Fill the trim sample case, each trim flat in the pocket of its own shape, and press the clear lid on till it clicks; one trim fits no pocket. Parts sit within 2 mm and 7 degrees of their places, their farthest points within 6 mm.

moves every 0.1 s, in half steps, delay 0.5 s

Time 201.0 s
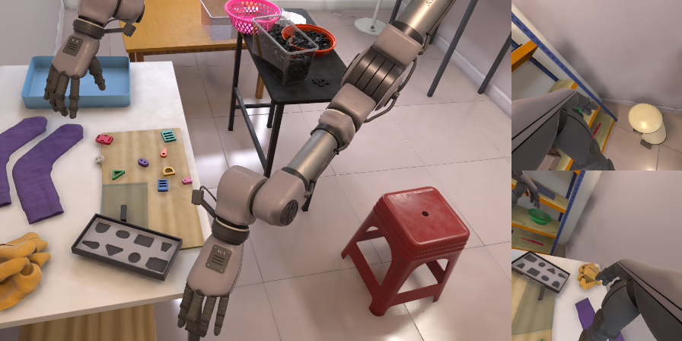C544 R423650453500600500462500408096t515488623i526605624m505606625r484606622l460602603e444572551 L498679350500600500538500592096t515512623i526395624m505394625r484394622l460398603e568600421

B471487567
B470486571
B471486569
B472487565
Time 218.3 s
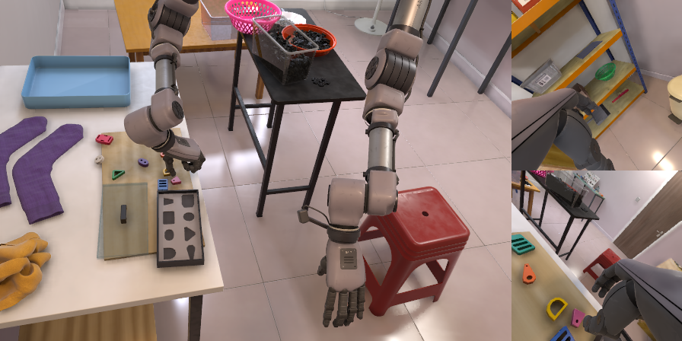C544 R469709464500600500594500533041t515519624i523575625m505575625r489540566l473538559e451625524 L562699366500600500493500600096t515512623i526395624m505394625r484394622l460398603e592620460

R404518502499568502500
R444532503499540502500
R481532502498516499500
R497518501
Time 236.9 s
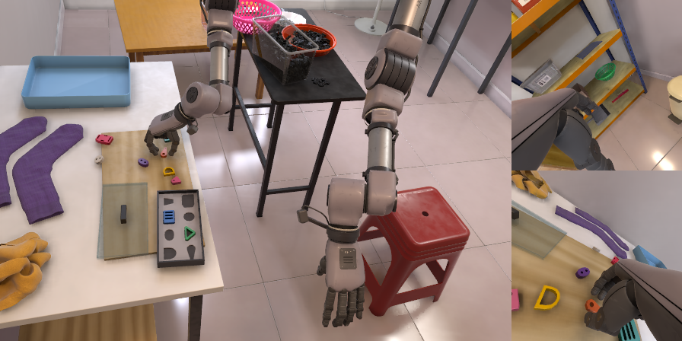C544 R460719489500600500400500506029t515525624i522569625m505569625r489540566l473538560e493628556 L562699366500600500493500600096t515512623i526395624m505394625r484394622l460398603e592620460

Rt500505500i500496500m500495500
Rt500504500i500496500m500495500
Rt500504500i500496500m500495500
Rt500505500i500496500m500494500
R500502500t500501499i500501500m500499499
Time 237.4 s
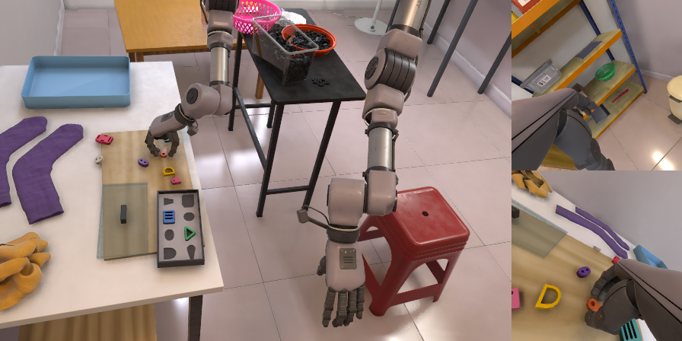C544 R460719489500600500400500506022t515528624i522566625m505565625r489540566l473538560e493628556 L562699366500600500493500600096t515512623i526395624m505394625r484394622l460398603e592620460

Rt500504499i500499500m500499499r500500499l500500499
R500502500r500501498l500500498
Rt500505499i500497499m500497499r500500497l500500497
Rr500500497
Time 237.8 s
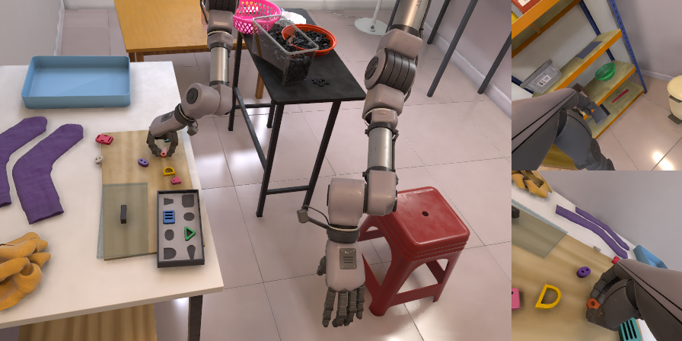C544 R460719489500600500400500506015t515531625i522562625m505560626r489540566l473538560e493628556 L562699366500600500493500600096t515512623i526395624m505394625r484394622l460398603e592620460

hold
hold
R500488500
R501472498500496500500
R506454483500478500500
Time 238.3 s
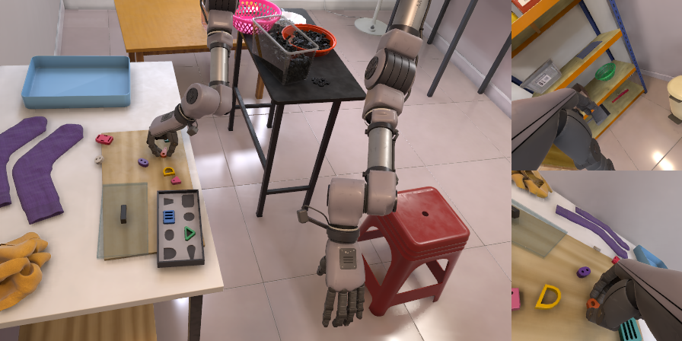C544 R460719489500600500400500506014t515532625i522562625m505560625r489540563l473538557e493628556 L562699366500600500493500600096t515512623i526395624m505394625r484394622l460398603e592620460

R513448462500456500500
R520464439500430500500
R525488421500410500500
R529498414498400499500
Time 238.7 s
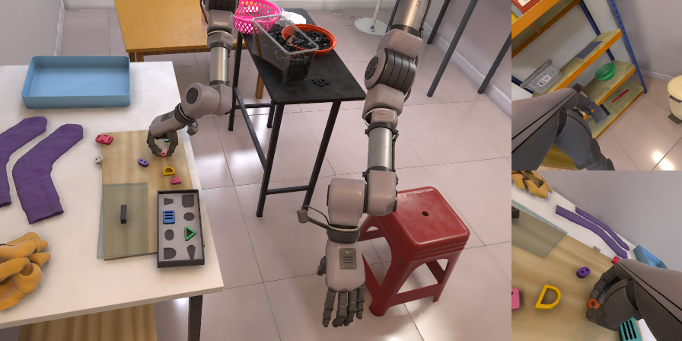C544 R460717489500600500400500506014t515532625i522562625m505560625r489540562l473538557e493627558 L562699366500600500493500600096t515512623i526395624m505394625r484394622l460398603e592620460

R529500412499396497500
R529500414499400497500
R525500417496406498500
R525500421496408498500
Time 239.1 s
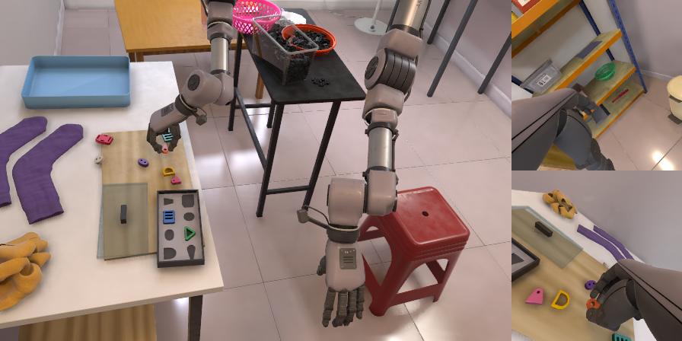C544 R463709479500600501406501466014t515531625i522562625m505560625r489540562l473538557e491625560 L562699366500600500493500600096t515512623i526395624m505394625r484394622l460398603e592620460

R524498423499410497500
R526498420499408497500
R525500421499410497500
R526500420499406497500
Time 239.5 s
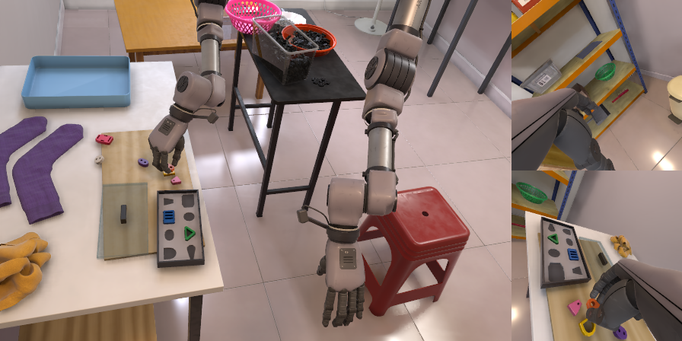C544 R469709460501600501455501410014t515531625i522562625m505560625r489540562l473538557e482627554 L562699366500600500493500600096t515512623i526395624m505394625r484394622l460398603e592620461

R527500413500400496500
R529498408500396496500
R531496409498396495500
R529498412498400495500
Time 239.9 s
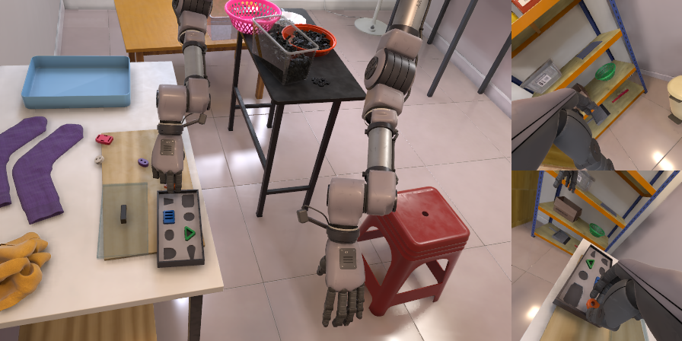C544 R475709443501600501522500402014t515532625i522562625m505560625r489540562l473538557e470631539 L562699366500600500493500600096t515512623i526395624m505394625r484394622l460398603e592620461

R528500416499404497500
R527504422499412497500t501505499i500499500r500501499l500501499
R521514444501438498500
R514522469500462500500
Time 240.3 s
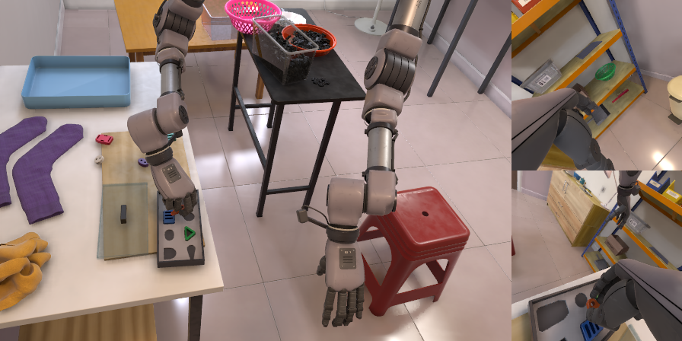C544 R482709422502600500588499453014t515532625i522562625m505560625r489540562l473538557e467636507 L562699366500600500493500600096t515512623i526395624m505394625r484394622l460398603e592620461

R507514490502482501500
hold
R500500500500500500500
hold
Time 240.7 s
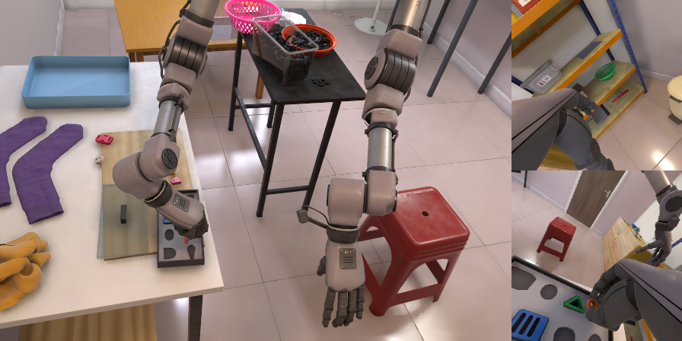C544 R487710407503600500600497508014t515532625i522562625m505560625r489541561l473538556e480632471 L562699366500600500493500600096t515512623i526395624m505394625r484394622l460398603e592620461

hold
R498506499500490500500
R498512499502482501500
R502512496502486501500
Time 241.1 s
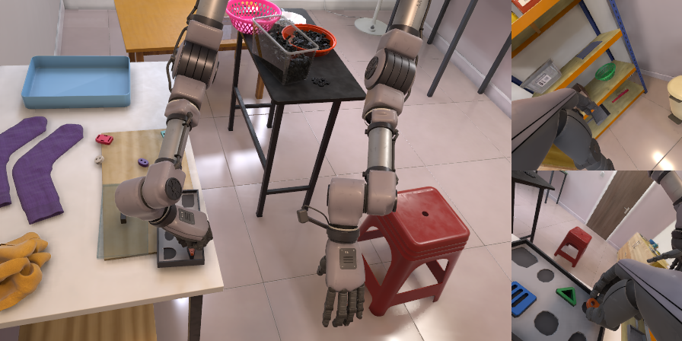C544 R488713405503600501598497520014t515532625i522562625m505560625r488541561l473539556e483629464 L562699366500600500493500600096t515512623i526395624m505394625r484394622l460398603e592620461

R501512498500492500500
hold
R499502502
hold
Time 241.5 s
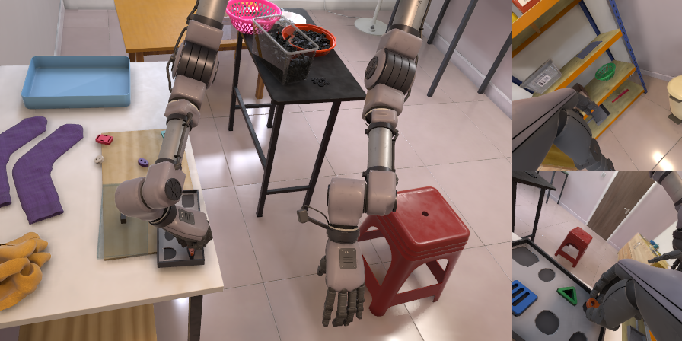C544 R488714405503600501597496525014t515532625i522562625m505560625r488541561l473539556e484627460 L562699366500600500493500600096t515512623i526395624m505394625r484394622l460398603e592620460

hold
Rt500504499m500498500
Rt500501500i500499500m500499500
Rt500499500i500501500m500501500
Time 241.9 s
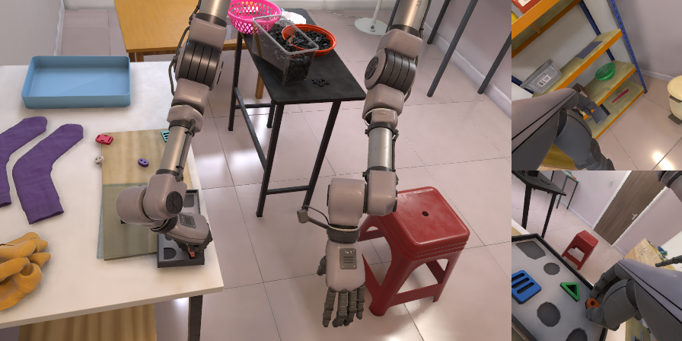C544 R488716405503600501595497530014t515532625i522562625m505560625r488541561l473539556e485624456 L562699366500600500493500600096t515512623i526395624m505394625r484394622l460398603e592620460

hold
Rt500499500i500502500m500501500
Rt500499500m500502500
hold
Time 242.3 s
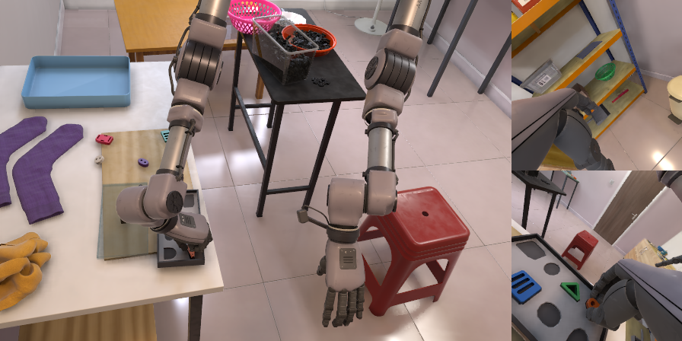C544 R488716405503600501595497530014t515532625i522562625m505560626r488541561l473539556e485625456 L562699366500600500493500600096t515512623i526395624m505394625r484394622l460398603e592620460

Ri500499500
Ri500499500
hold
hold
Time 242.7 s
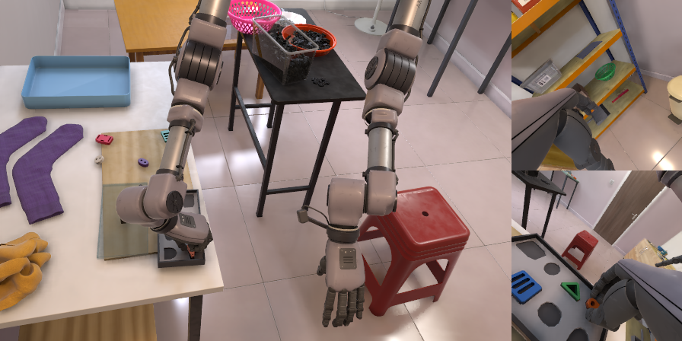C544 R488716405503600501595496530017t515530625i522564625m505561626r488541561l473539556e485625456 L562699366500600500493500600096t515512623i526395624m505394625r484394622l460398603e592620460

R500490500t500497500i500502500m500502500
R498476504t500494500i501506500m500507500r500500502l500500501
R492470527500496500500t500493500i501507500m500508500r500499503l500499503
R483468556499492502500r500499504
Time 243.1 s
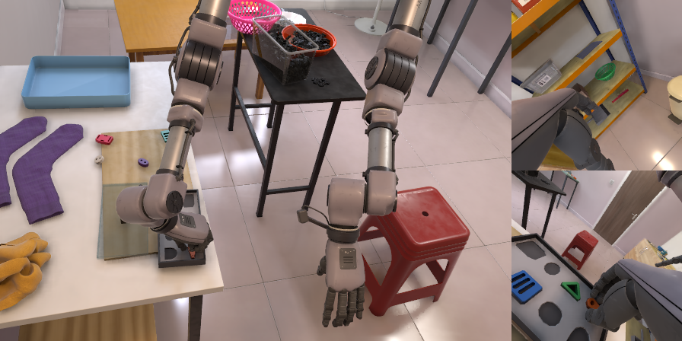C544 R488716405503600501595497530018t515530625i522564625m505563626r488541561l473539556e485625456 L562699366500600500493500600096t515512623i526395624m505394625r484394622l460398603e592620460

R478480587499488502500
R471494606500484500500r500500502l500500501
R470500612500482500500l500500501
R468500613500482500500
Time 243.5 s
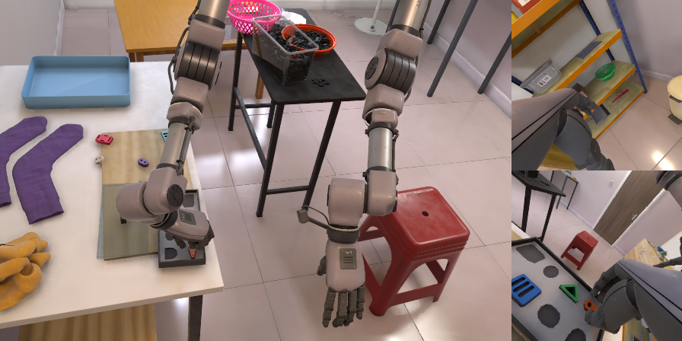C544 R487711407503600501595497531029t515525625i522568625m505568626r489541563l473538557e483629464 L562699366500600500493500600096t515512623i526395624m505394625r484394622l460398603e592620460

R468502613500482500500
R468502613499482502500
R469506609499482502500
R473512602502484501500
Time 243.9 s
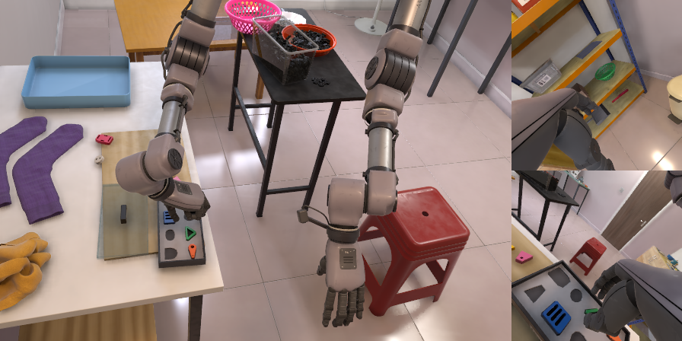C544 R480709431501600500590499543034t515522625i523571625m505571626r489540566l473538559e474637489 L562699366500600500493500600096t515512623i526395624m505394625r484394622l460398603e592620460

R482522569502488501500
R489530533500494500500
R498524510
hold
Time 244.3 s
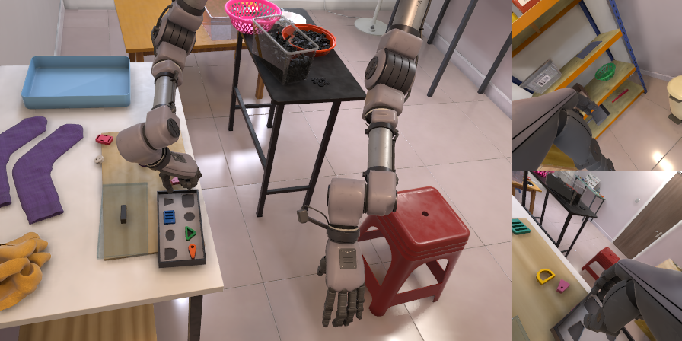C544 R474709453500600499584500554034t515522625i523571625m505571626r489540566l473538559e464635511 L562699366500600500493500600096t515512623i526395624m505394625r484394622l460398603e592620460

hold
hold
hold
hold
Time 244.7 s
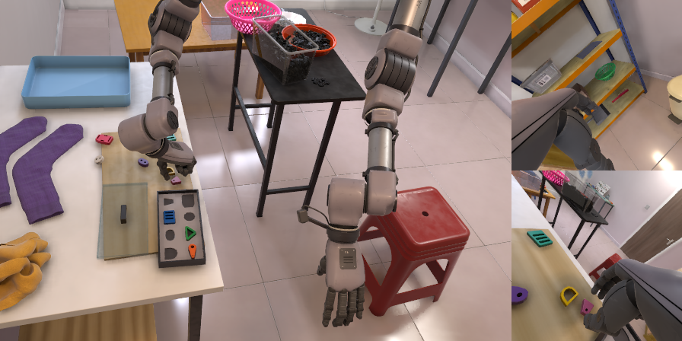C544 R472714463500600500581500558034t515522625i523571625m505571626r489540566l473538559e463633517 L562699366500600500493500600096t515512623i526395624m505394625r484394622l460398603e592620460

R500508500
R500516500
R500520500
R500520500
R502512501
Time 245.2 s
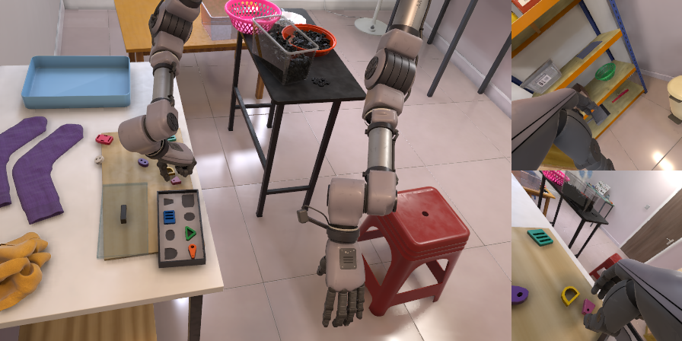C544 R472714463500600500581500558034t515522625i523571625m505571626r489540566l473538559e463634517 L562699366500600500493500600096t515512623i526395624m505394625r484394622l460398603e592620460

hold
hold
hold
Rt500505500i500496500m500496500
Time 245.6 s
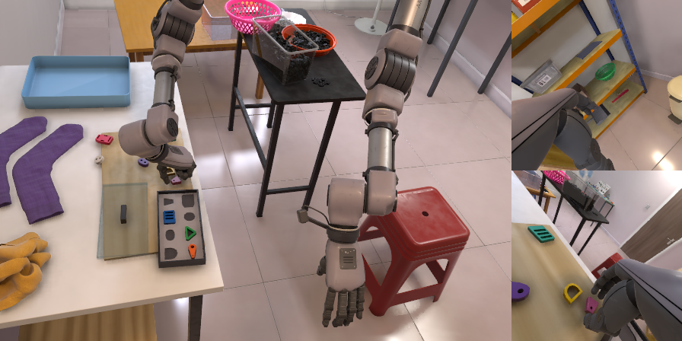C544 R472719463500600500581500558034t515522625i523571625m505571626r489540566l473538559e465635516 L562699366500600500493500600096t515512623i526395624m505394625r484394622l460398603e592620460

Rt500507500i499494500m500494500
hold
Rt500506500i499494500m500494500
Rt500505500i499494500m500494500
Rt500502499i500498499m500499499
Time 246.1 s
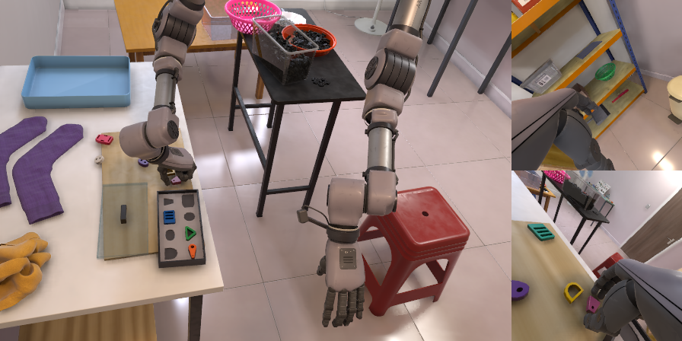C544 R472719463500600500581500558030t515524625i522569626m505569626r489540566l473538559e466635516 L562699366500600500493500600096t515512623i526395624m505394625r484394622l460398603e592620460

R500502500t500505498i500498499m500499499r500500499l500500499
Rr500500498l500500498
Rr500500497l500500497
Rt501505499m500498499
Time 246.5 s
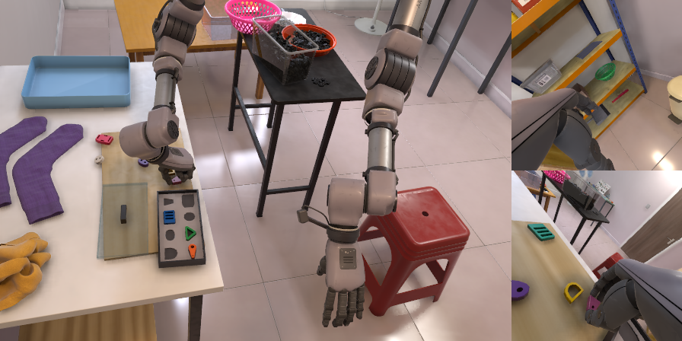C544 R472719462500600500581500558020t515528625i522563626m505564626r489540566l473538559e466635516 L562699366500600500493500600096t515512623i526395624m505394625r484394622l460398603e592620460

hold
hold
R500486500
R498470499500504500500r500501499
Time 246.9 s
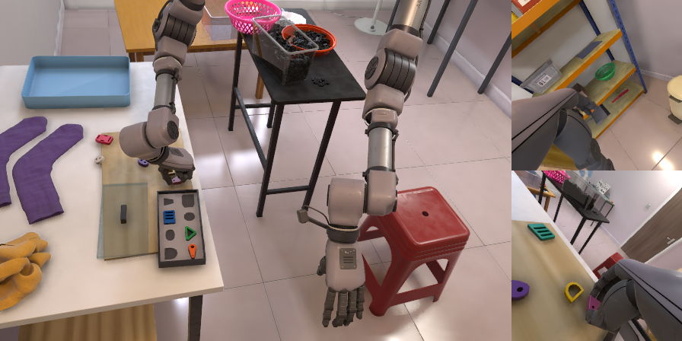C544 R472719463500600500581500558021t515529624i522564626m505565626r489540564l473538557e466635516 L562699366500600500493500600096t515512623i526395624m505394625r484394622l460398603e592620460

R496456494499526502500
R499452488499554502500
R500466485499580502500
R499488482497598501500
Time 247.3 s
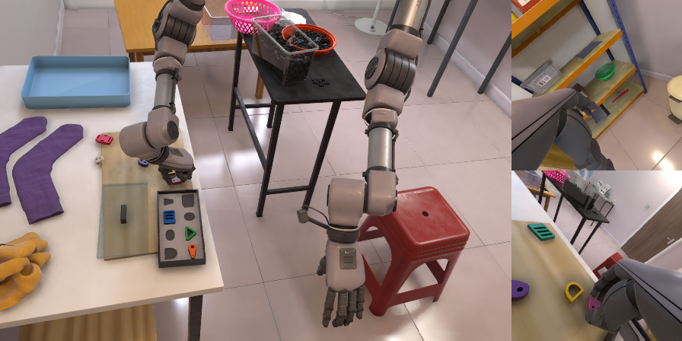C544 R472717462500600500582500558020t515529624i522564626m505564625r489540563l473538556e465635516 L562699366500600500493500600096t515512623i526395624m505394625r484394622l460398603e592620460

R500498480496606500500
R498500479495604502500
R498500479494604504500
R500500480492606503500
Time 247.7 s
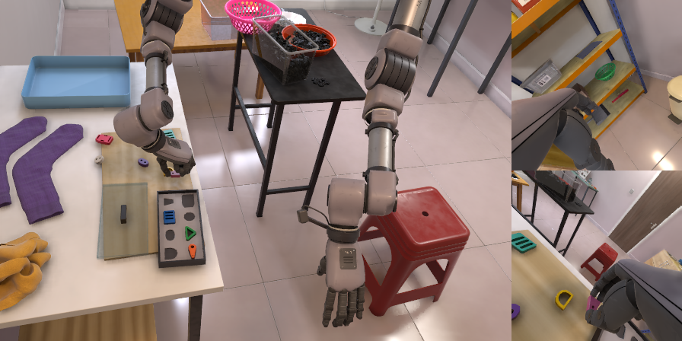C544 R471709460497600500597503525020t515529624i522564626m505564625r489541562l473538556e453627523 L562699366500600500493500600096t515512623i526395624m505394625r484394622l460398603e592620460

R500500480490602502500
R501500478490600502500
R501500478490596502500
R500502480491594505500
